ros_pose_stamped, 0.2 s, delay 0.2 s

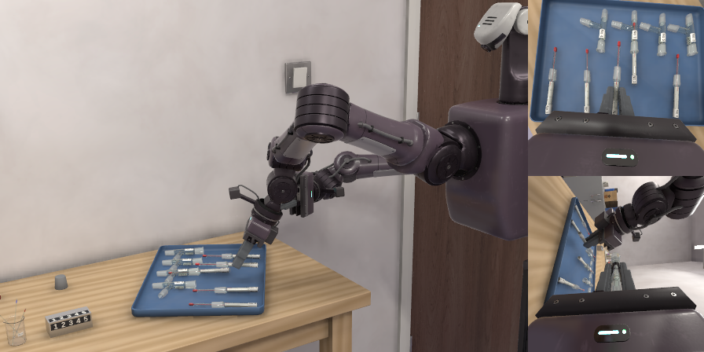R 449 371 149, -34 94 0, 0 0 100, 15. L 371 528 54, 27 42 -86, 84 -54 0, 10. Camera -916 1177 633, 84 -47 -25, -50 -87 -3
right_pose: {position: {x: 0.4492, y: 0.3715, z: 0.1494}, orientation: {x: 0.123, y: -0.696, z: -0.696, w: 0.124}}
right_gripper: {position: 0.0148}
left_pose: {position: {x: 0.3711, y: 0.5283, z: 0.0542}, orientation: {x: -0.848, y: -0.461, z: -0.227, w: 0.126}}
left_gripper: {position: 0.0098}

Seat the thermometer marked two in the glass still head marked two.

right_pose: {position: {x: 0.4491, y: 0.3715, z: 0.1493}, orientation: {x: 0.123, y: -0.696, z: -0.697, w: 0.124}}
right_gripper: {position: 0.0000}
left_pose: {position: {x: 0.3711, y: 0.5298, z: 0.0757}, orientation: {x: -0.917, y: -0.304, z: -0.243, w: 0.084}}
left_gripper: {position: 0.0003}
